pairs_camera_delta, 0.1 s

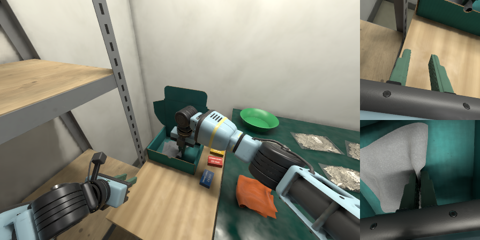R 9 150 640, -8 79 61, 92 29 -26, 5. L -176 201 445, 21 16 96, 96 17 -24, 30. Base. Head -8 36. Camera 525, 0 -81 -59

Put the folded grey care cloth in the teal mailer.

R: position x=+2 y=+0 z=+0 grip=+15 | base forward=+0 left=+0 turn_left=+0.0
